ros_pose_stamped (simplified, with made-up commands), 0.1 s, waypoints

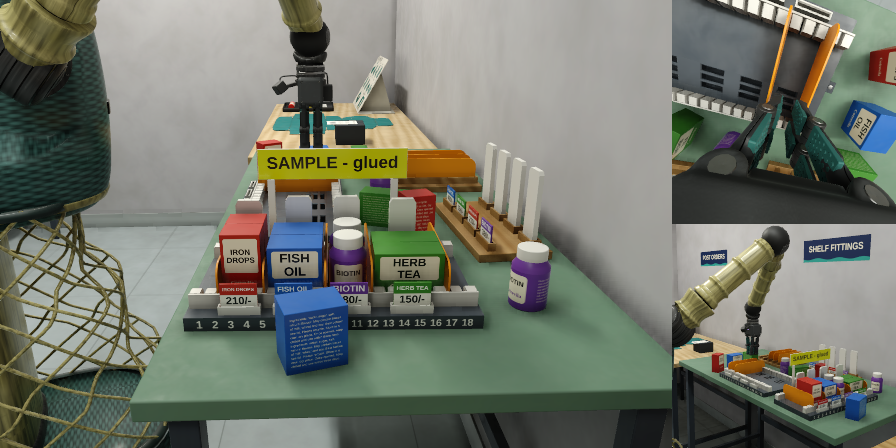R 628 -173 131, -1 1 -100, 33 94 0, 16. Base. Camera 222 -1395 384, 34 88 -33, 93 -36 -1
pose: {position: {x: 0.6280, y: -0.1727, z: 0.1313}, orientation: {x: -0.169, y: -0.986, z: -0.002, w: 0.004}}
gripper: {position: 0.0160}
base: {forward: 0.0000, left: 0.0000, turn_left: 0.000}

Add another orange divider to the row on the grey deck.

pose: {position: {x: 0.7522, y: -0.1561, z: 0.1413}, orientation: {x: -0.166, y: -0.986, z: -0.001, w: -0.001}}
gripper: {position: 0.0281}
base: {forward: -0.0001, left: 0.0000, turn_left: 0.000}
